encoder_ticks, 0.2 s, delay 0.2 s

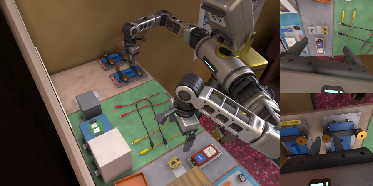R joints 85 75 -78 110 91 -98 -167, 390 -358 59, 0 0 -100, -38 93 0, 36. L joints 127 60 -99 106 -65 107 -132, 380 279 217, 0 0 -100, 0 -100 0, 110. Torso joints 281. Base. Camera 607 608 794, -19 -67 -71, -96 28 -1
3014,2903,1164,3304,3085,938,147,36,3495,2729,922,3250,1304,3268,546,110,281,0,0,2048

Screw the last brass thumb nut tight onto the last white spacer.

3005,2902,1175,3302,3084,934,413,1,3495,2729,922,3250,1304,3268,546,110,281,0,0,2048
